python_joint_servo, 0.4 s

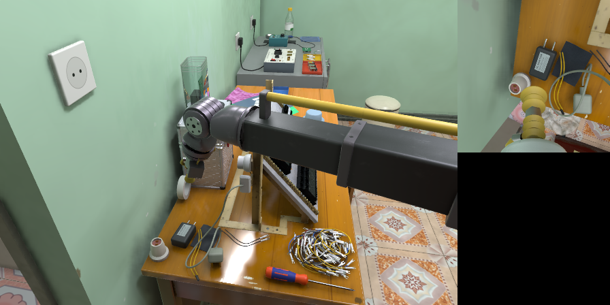R joints -25 89 125 150 -3 -68 48, 801 334 956, 34 11 -94, -36 -91 -23, 40. Torso joints 652. Camera 232 573 1415, 72 -44 -54, -54 -84 -4
arm.servo_j([-0.429, 1.550, 0.125, 0.150, -0.047, -1.191, 0.845])
arm.gripper.move(0.040)
torso.move(0.652)

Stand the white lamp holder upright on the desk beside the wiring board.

arm.servo_j([-0.494, 1.492, 0.129, 0.153, -0.020, -1.128, 0.583])
